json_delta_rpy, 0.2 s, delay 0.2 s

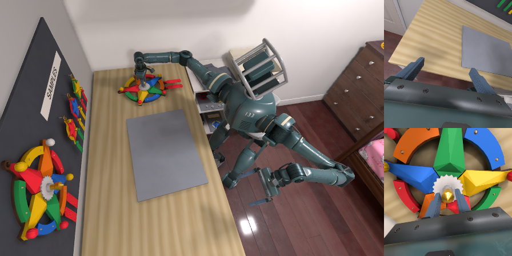R 274 -704 58, -1 0 -100, 73 68 -1, 34. L 413 294 213, 63 -45 -64, -49 -86 13, 110. Base. Camera 834 329 1077, -43 -40 -81, -73 68 5

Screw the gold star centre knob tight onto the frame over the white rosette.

{"right": {"position": {"x": 0.2, "y": 0.3, "z": -1.0}, "rotation": {"roll": 0.0, "pitch": 0.0, "yaw": -18.8}, "grip": 0.15}}
